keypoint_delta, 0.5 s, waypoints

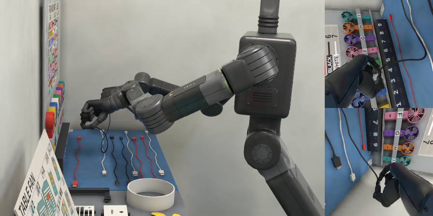R -217 490 1992, -33 64 69, -90 0 -43, 5, tips 18 33 106, 19 60 108, 6 45 63, -10 43 55, -22 42 51. L -258 486 1657, -56 64 -53, 68 0 -73, 1, tips 18 -36 106, 21 -59 108, 6 -46 62, -10 -43 56, -22 -42 51. Base. Camera 601, 1 23 97, 100 -6 0

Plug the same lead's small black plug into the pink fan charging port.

R540495507487499495497499497t501510495i501489494m500500500r500501500l500500500 L504493535454500562472500562t504478485i502521485m500500500r500500500l500500500 B500500500
